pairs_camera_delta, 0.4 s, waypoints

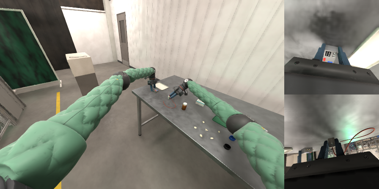R 282 24 948, -73 63 26, 18 55 -82, 21. L 127 -58 1082, 13 89 44, 71 -39 59, 39. Camera 570, 0 -83 -55

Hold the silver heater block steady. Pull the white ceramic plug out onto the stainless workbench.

R: position x=+0 y=-1 z=+1 grip=+15 | L: position x=+0 y=+0 z=+0 grip=-39
